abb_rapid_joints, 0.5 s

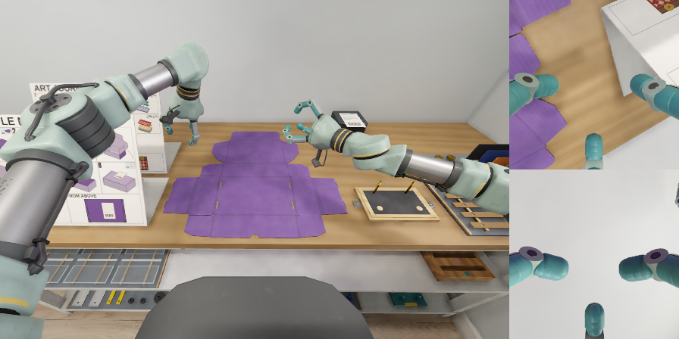R joints 79 50 -87 106 3 -19 43, 660 -118 197, 77 63 -9, -41 60 69, 47, tips 0 -32 133, 27 15 132, -27 16 133. L joints 97 17 -88 55 115 -124 -2, 677 226 145, 17 32 -93, -20 94 29, 70, tips 0 43 146, 37 -21 146, -37 -21 146. Torso joints 266. Base. Head 0 43. Camera 110 -1 507, 73 0 -68, 0 -100 0
T_ROB_R: MoveAbsJ [78.9,50.3,-87.0,105.9,2.8,-18.9,43.2], vmax, fine, tool0;
T_ROB_R: g_MoveTo 46.6;
T_ROB_R: Set_thumb [0.0,-31.7,133.0];
T_ROB_R: Set_index [26.7,15.3,132.1];
T_ROB_R: Set_middle [-27.0,16.1,133.0];
T_ROB_L: MoveAbsJ [96.6,17.4,-87.8,55.0,114.8,-124.4,-1.8], vmax, fine, tool0;
T_ROB_L: g_MoveTo 69.6;
T_ROB_L: Set_thumb [0.0,43.3,145.8];
T_ROB_L: Set_index [36.8,-21.4,145.6];
T_ROB_L: Set_middle [-36.8,-21.4,145.6];
Set_torso [265.5];
Set_base [0.0,0.0,0.0];
Set_head [-0.1,42.6];

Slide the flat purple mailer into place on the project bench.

T_ROB_R: MoveAbsJ [75.5,43.6,-74.8,99.6,39.0,-39.8,33.0], vmax, fine, tool0;
T_ROB_R: g_MoveTo 46.9;
T_ROB_R: Set_thumb [0.0,-31.8,133.4];
T_ROB_R: Set_index [26.9,15.3,132.4];
T_ROB_R: Set_middle [-26.8,15.5,132.6];
T_ROB_L: MoveAbsJ [96.5,17.4,-87.8,55.1,114.8,-124.3,-1.7], vmax, fine, tool0;
T_ROB_L: g_MoveTo 69.4;
T_ROB_L: Set_index [36.9,-21.6,145.8];
T_ROB_L: Set_middle [-36.9,-21.6,145.8];
Set_torso [266.4];
